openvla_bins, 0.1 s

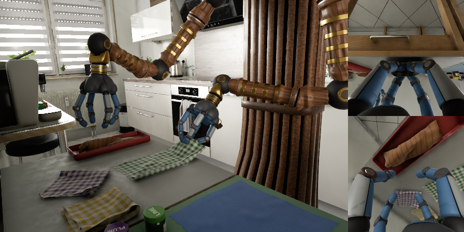R -286 20 897, -6 99 14, 67 14 -73, 84, tips 0 -52 179, 51 0 179, 0 52 179, -52 0 179. L 49 96 903, -54 80 -26, 84 51 -17, 10, tips 0 16 176, 14 1 176, 0 -14 176, -13 0 175. Base. Camera 1100, -5 -97 -22

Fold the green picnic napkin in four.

128 128 128 128 128 128 109 128 128 128 128 128 128 128 128 128 128 128 128 125 123 125 131 129 124 12 128 128 128 128 128 128 128 128 128 128 128 128 128 128 128
